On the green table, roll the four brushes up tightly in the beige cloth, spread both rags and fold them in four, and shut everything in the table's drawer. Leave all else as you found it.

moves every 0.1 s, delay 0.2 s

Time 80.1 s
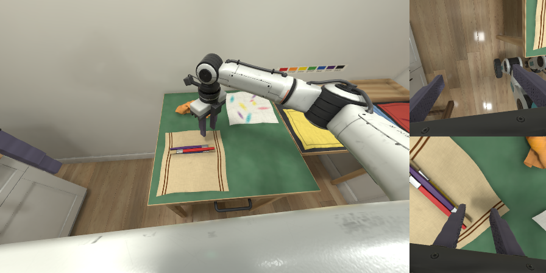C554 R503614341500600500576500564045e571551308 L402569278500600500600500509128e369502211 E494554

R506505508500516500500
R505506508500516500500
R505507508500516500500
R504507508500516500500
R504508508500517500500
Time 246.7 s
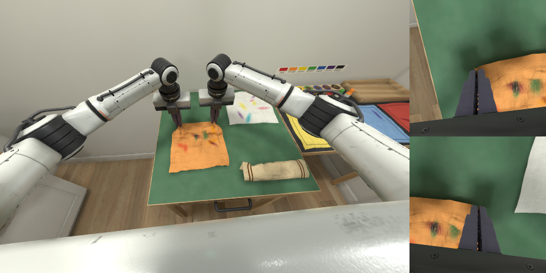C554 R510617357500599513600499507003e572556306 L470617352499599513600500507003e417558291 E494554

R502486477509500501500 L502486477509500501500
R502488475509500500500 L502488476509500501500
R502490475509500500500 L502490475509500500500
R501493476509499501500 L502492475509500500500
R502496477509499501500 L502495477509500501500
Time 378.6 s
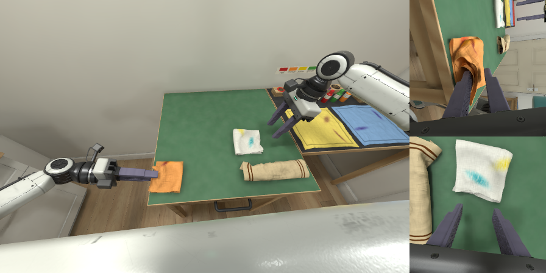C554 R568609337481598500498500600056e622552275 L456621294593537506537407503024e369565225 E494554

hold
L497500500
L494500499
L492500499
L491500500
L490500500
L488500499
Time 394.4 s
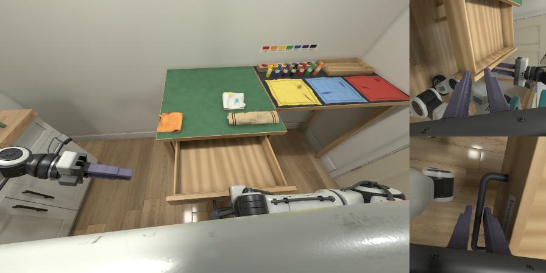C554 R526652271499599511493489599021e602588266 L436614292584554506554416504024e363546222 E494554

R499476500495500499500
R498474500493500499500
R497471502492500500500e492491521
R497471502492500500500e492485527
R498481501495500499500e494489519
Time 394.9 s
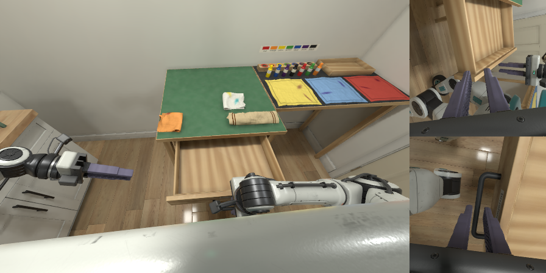C554 R526639271500600502493498600021e599586273 L436614292584554506554416504024e363546222 E494554

hold
R500500500
hold
hold
hold
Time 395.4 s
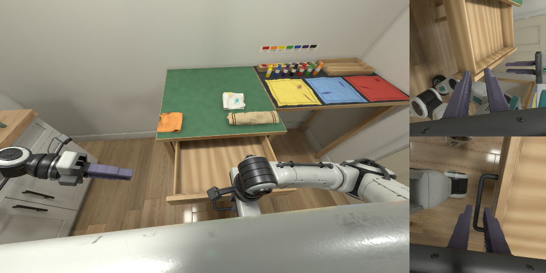C554 R525632272501600496493504600021e597583278 L436614292584554506554416504024e363546222 E494554

hold
R500501501
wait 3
R503496517498500500540e506483513
R506491535497500500540e510474519
R508489541496501500540
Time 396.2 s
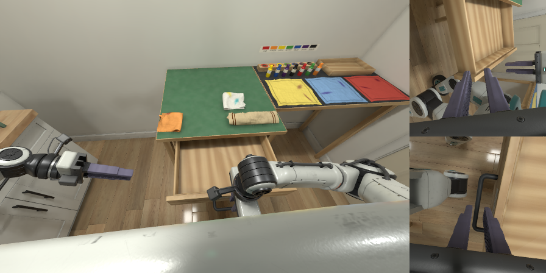C554 R525632275501600495492505600021e598580280 L436614292584554506554416504024e363546222 E494554

R510488537496500500540
R512487535500500500540
R514486534503500500540
R517484533503500500500
R519483532503500500500
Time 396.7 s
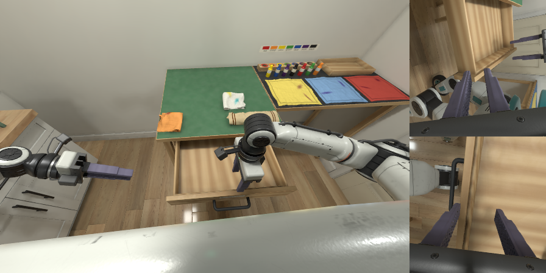C554 R531625295500600492493508599085e603570285 L436613292584554506554416504024e363546222 E494554

R520483531504500500500
R521483531504500500500
R521485532504500500500
R519488534503500500500
R518491536
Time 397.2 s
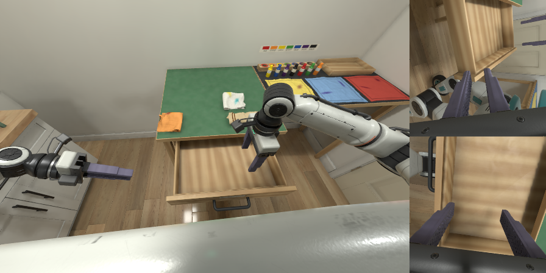C554 R543615313500600498493502600086e610561284 L436613292584554506554416504024e363546222 E494554

R518492539501500500500
R519492542
R519493544
R517494544
R515495542
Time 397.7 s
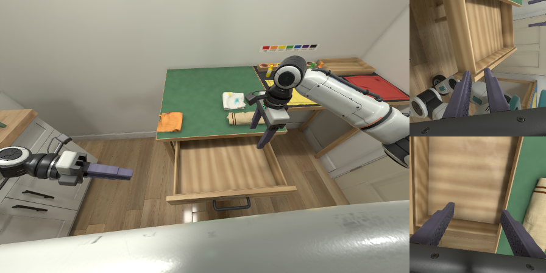C554 R553611336499600499493501600086e609557288 L436613292584554506554416504024e363546222 E494554

R512496539
R509498536
R506500531
R504501528
R502503526
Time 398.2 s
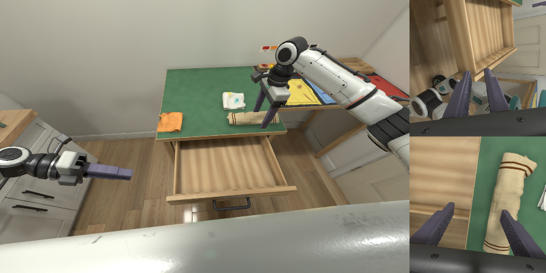C554 R559609356499600499493501600086e601554295 L436614292584554506554416504024e363546222 E494554

R501504524
R501506521
R500506517
R500504510
hold
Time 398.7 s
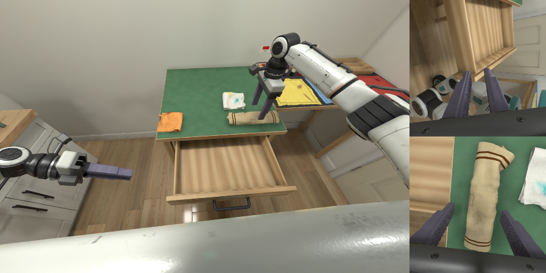C554 R560611368500600499493501600086e592552301 L436614292584554506554416504024e363546222 E494554

hold
hold
R500513501
R500524501
R499525500
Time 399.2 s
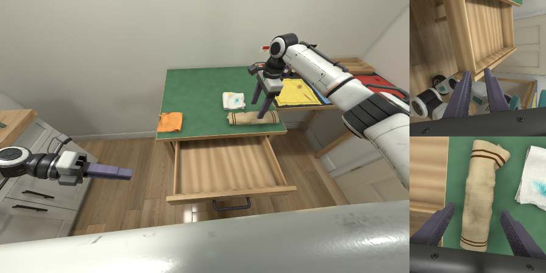C554 R560612369500600500493500600086e591552301 L436614292584554506554416504024e363546222 E494554

R499521501
R500518500
R500514500
R500511500
R500509500
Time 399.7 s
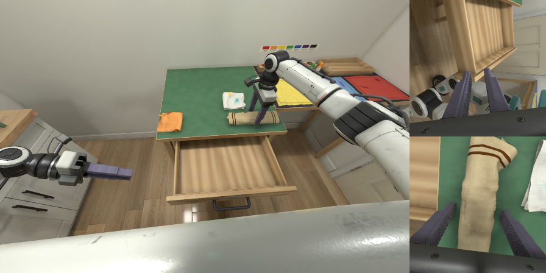C554 R560625370500600500493500600086e589557300 L436614292584554506554416504024e363546222 E494554

R500505500
hold
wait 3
R500500500500500500496
hold
hold
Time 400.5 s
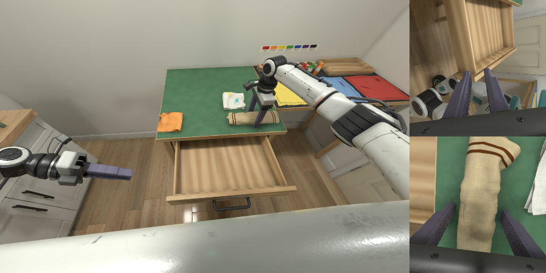C554 R560627370500600500493500600086e589558300 L436614292584554506554416504024e363546222 E494554

R500500500500500500496
hold
R500500500500500500496
hold
R500500500500500500496
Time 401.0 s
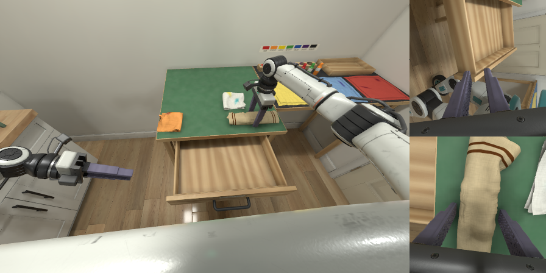C554 R560627370500600500493500600074e589558300 L436614292584554506554416504024e363546222 E494554

hold
R500500500500500500496
hold
R500500500500500500496
hold
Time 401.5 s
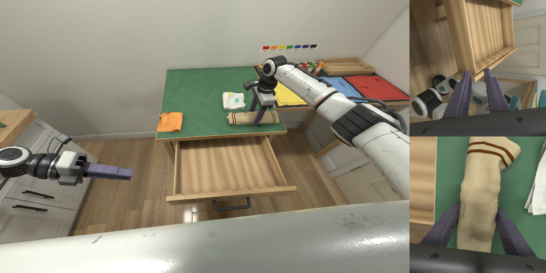C554 R560627370500600500493500600066e589558300 L436614292584554506554416504024e363546222 E494554

R500500500500500500497
hold
hold
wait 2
R500500500500500500496
hold
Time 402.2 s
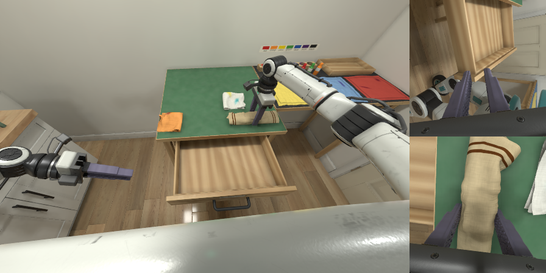C554 R560627370500600500493500600059e589558300 L436614292584554506554416504024e363546222 E494554

R500500500500500500496
hold
R500500500500500500496
hold
R500500500500500500496
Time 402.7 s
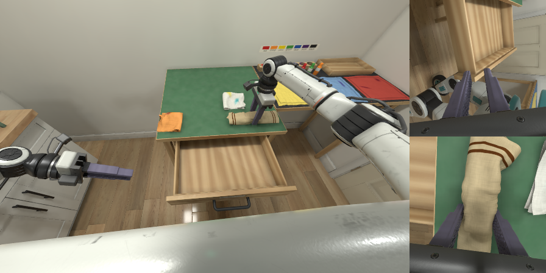C554 R560627370500600500493500600047e589558300 L436614292584554506554416504024e363546222 E494554

hold
R500500500500500500496
hold
R500500500500500500496
hold
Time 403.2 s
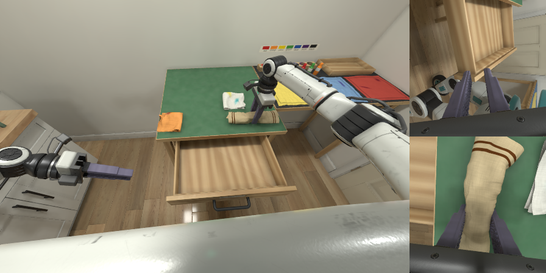C554 R560627370500600500493500600039e589558300 L436614292584554506554416504024e363546222 E494554

R500500500500500500496
hold
R500501500500500500496
hold
hold
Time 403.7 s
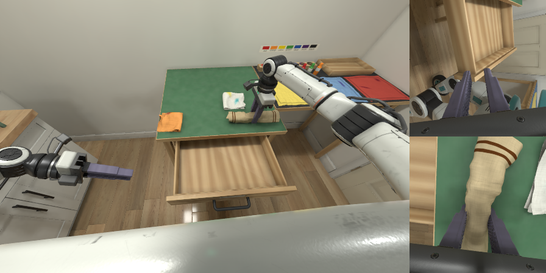C554 R560627370500600500493500600034e589558300 L436614292584554506554416504024e363546222 E494554

hold
R500499500
R500496500e502495501
R500493501
R500492501500500500496
R500492500500500500496
R500490500
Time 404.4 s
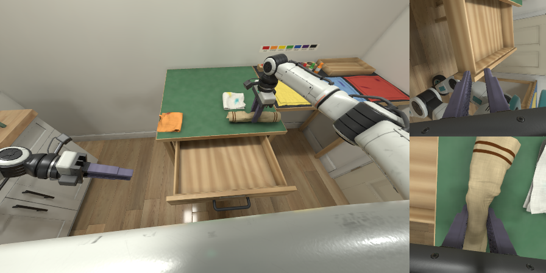C554 R560625370500600500493500600030e589557301 L436614292584554506554416504024e363546222 E494554

R501489500500500500496
R500488500
R500487500500500500496
R500486500
R500485500500500500496
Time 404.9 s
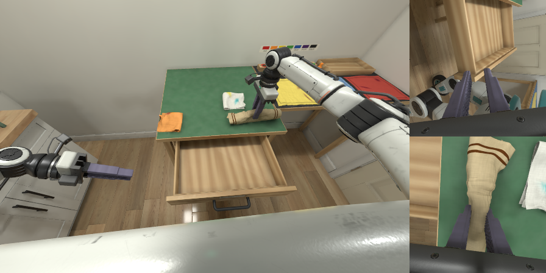C554 R560619370500600500492500600019e590554301 L436614292584554506554416504024e363546222 E494554

R500485500
R500491500500500500496
hold
R500500500500500500497
hold
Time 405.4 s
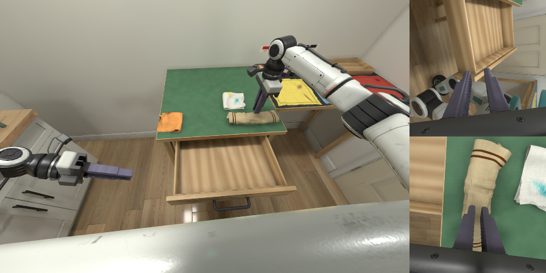C554 R560613370500600500493500600011e591552301 L436614292584554506554416504024e363546222 E494554

R500500500500500500497
hold
R500500500500500500540 L499500506500500500540
R500500500500500500540 L497500519500500501540
R500501500500500500540 L496500529500500501540
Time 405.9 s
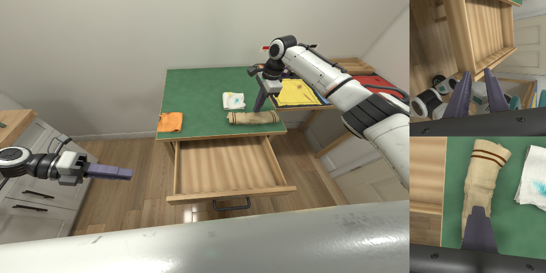C554 R560613370500600500493500600000e591552301 L436614293584554506554416504024e363547222 E494554

R500501500500500500540 L495500531500500501540
R500500500500500500540 L495500531500500501540
R500500499500500500540 L495500531500500502533
R500500499500500500540 L495501531
R500501500500500500540 L495501531500500502500
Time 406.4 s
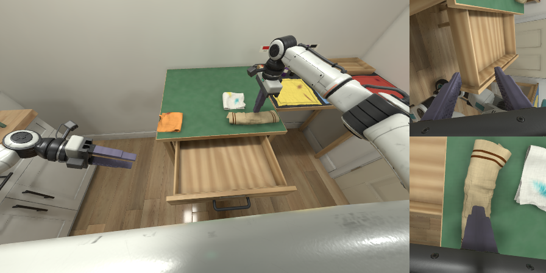C554 R560613370500600500493500600000e591552301 L434614308583556506555417504080e368560233 E494554

R500501500500500500540 L495500532
R500500500499500500540 L495500532
R500500500499500500521 L496500525500499501500
R500500500500500500500 L498500512
L500500502500500501500
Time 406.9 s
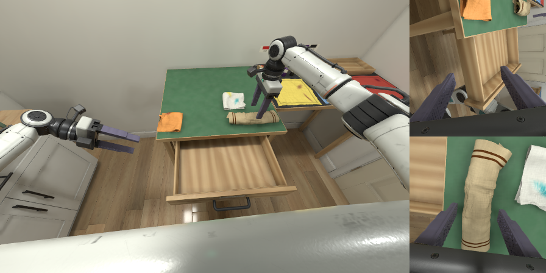C554 R560613370500600500493500600085e591552301 L431614326582557506557418504085e375566248 E494554

L500500500
hold
R500502500 L498502510
R500504500 L495506530500500501500
R500507500 L494509544
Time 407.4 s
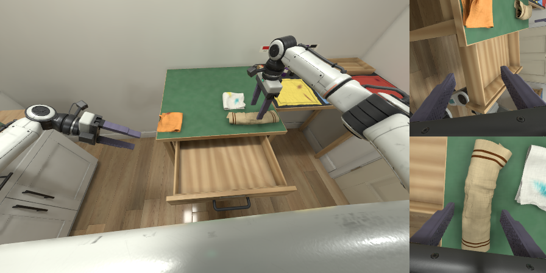C554 R560613370500600500493500600085e591552301 L431614328581558506558419504085e376567250 E494554

R500509500 L494509546500500502500
R500508500 L495507539
R500505500 L496505528
R500504500 L496504521500499502500
R500505500 L497504518
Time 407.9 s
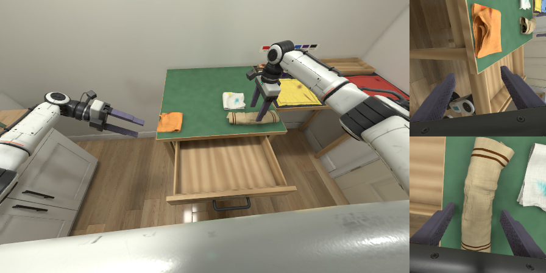C554 R560617369500600500493500600085e591554301 L428618349580559505559419504085e393564275 E494554

R500507500 L498503514
R500508500 L499501507e525481523
R500506500 Le511491509
hold
hold
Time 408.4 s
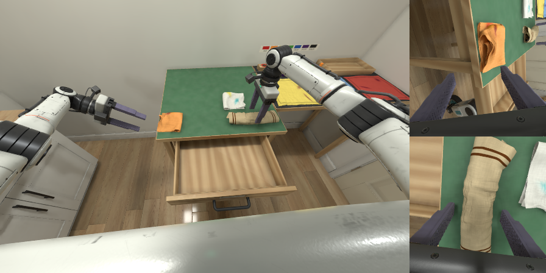C554 R560621369500600500493500600085e590555301 L427619355580560506560420504085e405556287 E494554

R500500500
hold
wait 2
R500499499
hold
hold
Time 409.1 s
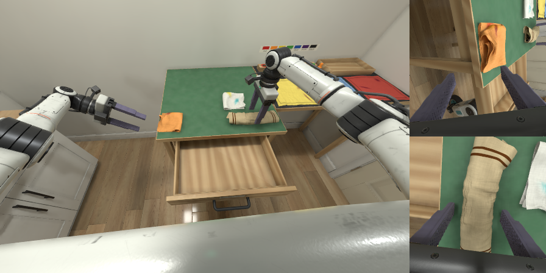C554 R560621369500600500493500600085e590555301 L427619355579561506560420504085e405556288 E494554

R500509501
R500517501
R500516501
R500511501
R500507500
